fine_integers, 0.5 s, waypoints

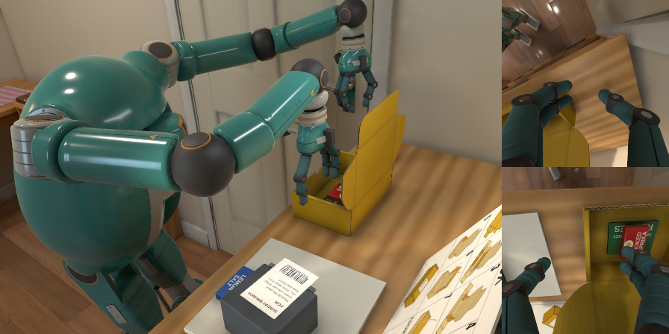R 494 -24 995, 7 -2 -100, 39 92 1, 98, tips 0 -58 145, 12 57 147, -12 57 147. L 562 319 1035, 9 -10 -99, 80 59 1, 36, tips 0 27 146, 12 -26 147, -12 -26 146. Base. Camera 589 -790 1503, -26 82 -51, 97 24 -9
49445,-2387,99537,6172,30112,-72,9799,0,-5818,14540,1151,5691,14663,-1152,5692,14679,56163,31944,103497,13595,26927,-763,3593,0,2702,14568,1151,-2633,14693,-1151,-2568,14644,0,0,0

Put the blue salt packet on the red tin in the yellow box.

39243,-20235,98940,6080,30302,-142,9841,0,-5797,14532,1151,5678,14653,-1152,5680,14669,56147,31953,103473,13597,26932,-750,3598,0,2707,14571,1152,-2679,14710,-1152,-2599,14651,-12,1,0
